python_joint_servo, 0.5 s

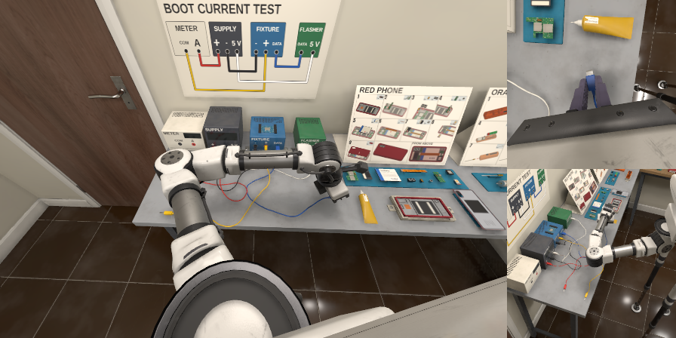R joints -20 82 90 127 -75 -70 -18, 523 -362 61, 1 -44 -90, -100 -2 0, 15. Torso joints 628. Camera 246 -18 596, 64 -15 -76, -24 -97 0
arm.servo_j([-0.354, 1.425, 1.573, 2.209, -1.313, -1.225, -0.320])
arm.gripper.move(0.015)
torso.move(0.628)

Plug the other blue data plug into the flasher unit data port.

arm.servo_j([-0.353, 1.451, 1.535, 2.142, -1.217, -1.300, -0.638])
arm.gripper.move(0.000)
torso.move(0.627)
